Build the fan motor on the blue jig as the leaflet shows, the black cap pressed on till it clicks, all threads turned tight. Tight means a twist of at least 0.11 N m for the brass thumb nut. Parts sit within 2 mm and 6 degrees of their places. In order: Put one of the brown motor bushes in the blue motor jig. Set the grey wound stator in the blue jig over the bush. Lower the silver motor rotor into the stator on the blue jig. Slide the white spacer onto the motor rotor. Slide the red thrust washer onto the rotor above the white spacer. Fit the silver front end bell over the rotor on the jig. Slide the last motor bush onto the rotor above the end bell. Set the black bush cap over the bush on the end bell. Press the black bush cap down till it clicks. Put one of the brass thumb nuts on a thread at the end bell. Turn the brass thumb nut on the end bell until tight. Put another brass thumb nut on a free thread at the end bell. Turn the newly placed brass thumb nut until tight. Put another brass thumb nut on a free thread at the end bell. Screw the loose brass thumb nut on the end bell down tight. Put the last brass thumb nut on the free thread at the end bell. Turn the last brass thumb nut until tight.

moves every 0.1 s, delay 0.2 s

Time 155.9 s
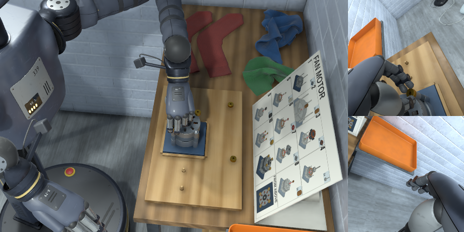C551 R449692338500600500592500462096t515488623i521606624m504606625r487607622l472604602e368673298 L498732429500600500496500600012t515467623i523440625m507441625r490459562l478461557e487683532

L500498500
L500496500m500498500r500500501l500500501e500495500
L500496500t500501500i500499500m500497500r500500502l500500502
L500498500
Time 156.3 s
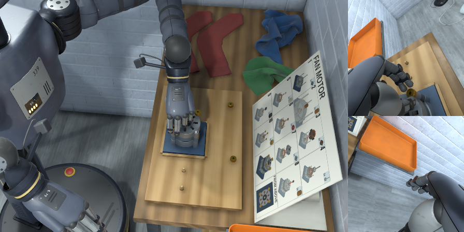C551 R449692338500600500592500462096t515488623i521606624m504606625r487607622l472604602e368673298 L498731429500600500496500600015t515469624i523438625m507439625r490459562l478461557e487683532

Lt500502501i501498501r500500502
Lm500499501l501500501
hold
Lr500501501
Li500501500m500501500
L500501500
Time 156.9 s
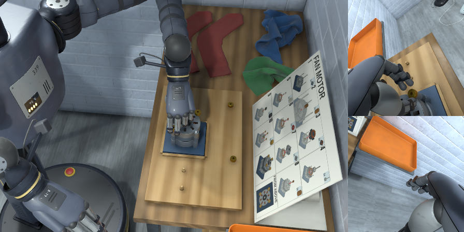C551 R449692338500600500592500462096t515488623i521606624m504606625r487607622l472604602e368673298 L498730429500600500496500600020t514471625i524436626m507435626r490460566l479461559e487681532

L500503500
L500504500
L500503500
hold
hold
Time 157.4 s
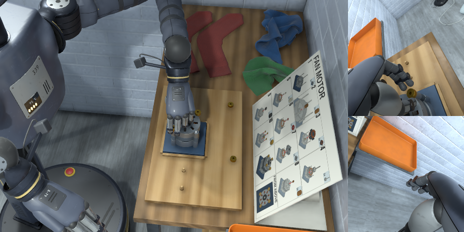C551 R449692338500600500592500462096t515488623i521606624m504606625r487607622l472604602e368673298 L498732429500600500496500600020t514471625i524436626m507436625r490460566l479461559e487682532

Lt501495500i500506500m500504500
Lt501494500m500505500
Li500507500m500505500
Lt500500499i500505500m500505500
Lt500500499i499502499m500506500
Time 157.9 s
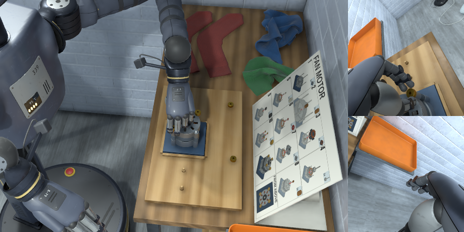C551 R449692338500600500592500462096t515488623i521606624m504606625r487607622l472604602e368673298 L498732429500600500496500600014t515468625i524440626m507439625r490460566l479461559e487682532

Lt501492498i498506498m500503499
Lt502479494i497511496m499507496r500499498l500500498
Lt504469488i497515494m499511493r500500497
Lt503477491i498512495m499508495l501500497
